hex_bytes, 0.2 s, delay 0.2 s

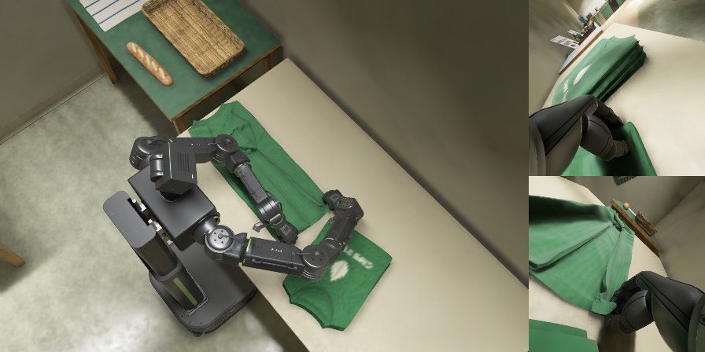R 174 2016 746, -3 100 5, -53 -6 85, 15, tips 13 24 105, 18 53 106, 3 52 105, -10 48 102, -23 48 92. L 2 2016 605, -4 100 4, -76 -6 65, 15, tips 12 -22 105, 18 -48 106, 3 -50 106, -11 -48 103, -23 -50 92. Base. Camera 2030, -4 92 40, 100 4 0

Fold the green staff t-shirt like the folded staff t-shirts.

7FF80E7FF800800800FFF7FD8227FD8017D47FE8007DA7FC7FF7D98017FC7D98018018117FD800800800FFD8027D780380282A7F17FF82D7FE7FF82D7F67FC828801800800800
